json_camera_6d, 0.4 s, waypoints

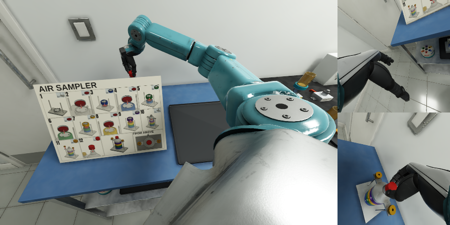R -181 -194 635, -1 70 71, -69 -52 51, 23, tips 16 27 124, 19 65 125, 3 66 124. L -353 367 296, 5 72 69, 79 39 -46, 96, tips 15 12 123, 21 -106 124, 4 -106 125. Base. Head -53 46. Camera 1360, 0 -70 -72
{"right": {"position": [-0.181, -0.194, 0.635], "rotation": [-0.723, 0.488, -0.489, -0.690, -0.517, 0.506], "gripper": 0.023, "thumb": [0.016, 0.027, 0.124], "index": [0.019, 0.065, 0.125], "middle": [0.003, 0.066, 0.124]}, "left": {"position": [-0.353, 0.367, 0.296], "rotation": [0.607, -0.569, 0.554, 0.793, 0.393, -0.465], "gripper": 0.096, "thumb": [0.015, 0.012, 0.123], "index": [0.021, -0.106, 0.124], "middle": [0.004, -0.106, 0.125]}, "base": [0.000, 0.000, 0.000], "head": [-0.919, 0.801]}

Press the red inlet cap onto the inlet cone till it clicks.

{"right": {"position": [-0.181, -0.187, 0.643], "rotation": [-0.723, 0.488, -0.489, -0.691, -0.516, 0.506], "gripper": 0.008, "thumb": [0.018, 0.062, 0.109], "index": [0.020, 0.042, 0.115], "middle": [0.005, 0.053, 0.119]}, "left": {"position": [-0.353, 0.367, 0.296], "rotation": [0.607, -0.569, 0.555, 0.793, 0.393, -0.465], "gripper": 0.096, "thumb": [0.015, 0.012, 0.123], "index": [0.021, -0.106, 0.124], "middle": [0.004, -0.106, 0.125]}, "base": [0.000, 0.000, 0.000], "head": [-0.919, 0.801]}
